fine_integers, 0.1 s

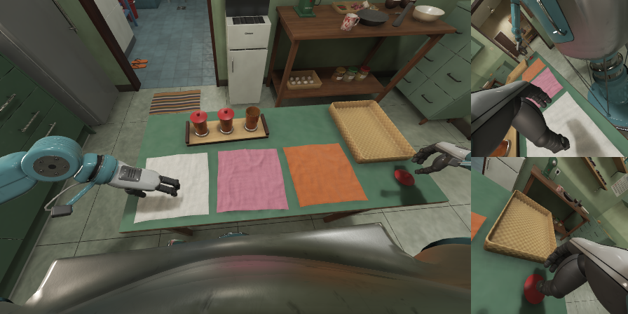R 318 -648 874, 0 0 -100, 86 -51 0, 29, tips 15 24 124, 22 68 125, 4 69 125. L 298 200 903, 1 0 -100, 0 100 0, 75, tips 15 -1 124, 21 -91 125, 4 -91 125. Base. Camera 136 -7 1345, 51 -5 -86, -10 -100 0
31802,-64837,87361,-27307,-15462,13,2935,1507,2441,12446,2152,6826,12491,355,6927,12546,29754,19989,90271,20,31349,17,7516,1476,-134,12441,2122,-9148,12545,360,-9150,12538,0,0,0

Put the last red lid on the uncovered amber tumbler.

31134,-66482,85961,-27320,-15469,29,2959,1521,2373,12448,2149,6833,12489,358,6934,12542,29763,19981,90268,22,31351,20,7529,1483,-144,12444,2118,-9079,12543,363,-9170,12539,-2,-19,0
